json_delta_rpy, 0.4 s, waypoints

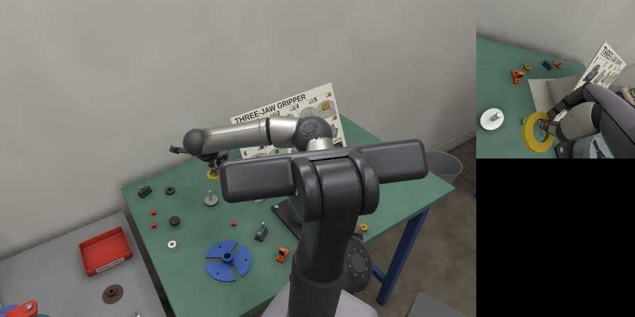R 535 -321 1018, 0 0 -100, 17 -98 0, 0, tips 14 30 104, 14 47 105, 5 38 52, -9 36 46. Base. Camera -36 237 1721, 50 -58 -64, -78 -62 -5

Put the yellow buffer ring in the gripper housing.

{"arm": {"position": {"x": -0.5, "y": 0.3, "z": 0.3}, "rotation": {"roll": 0.0, "pitch": -0.1, "yaw": 0.0}, "thumb": {"thumb_x": 1.0, "thumb_y": 9.6, "thumb_z": -3.0}, "index": {"index_x": 2.0, "index_y": -10.2, "index_z": -4.2}, "middle": {"middle_x": 0.0, "middle_y": 0.0, "middle_z": -0.1}, "ring": {"ring_x": 0.0, "ring_y": 0.0, "ring_z": -0.1}}, "base": {"forward": -23.3, "left": 9.7, "turn_left": -12.4}}
